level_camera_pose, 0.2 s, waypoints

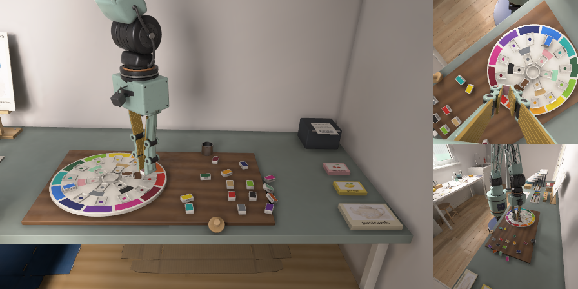R -167 485 838, 2 100 0, -75 2 66, 18. Base. Camera 566, 2 45 89, 100 -5 0
R458621460502600500425502566018 B500500500

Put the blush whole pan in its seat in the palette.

R445621459500600500436500577013
